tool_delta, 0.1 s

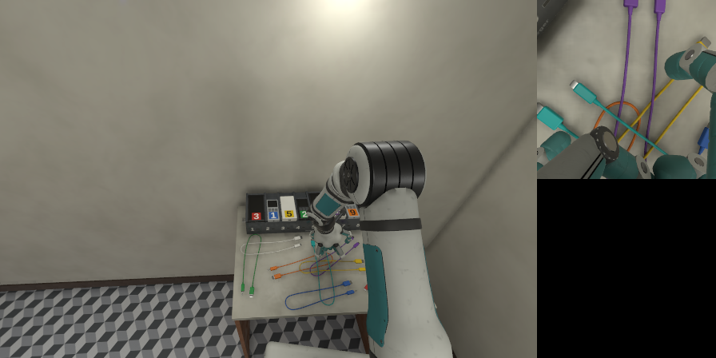R 248 847 521, 33 94 10, -16 16 -97, 39, tips 0 28 100, 56 -18 146, 16 22 109, -16 22 108, -56 -18 146. Base. Camera 922, 0 69 73, 100 0 0

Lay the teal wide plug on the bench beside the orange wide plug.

R494496498501497499499t500500500i500500500m500500500r500500500l500500500 B500500500
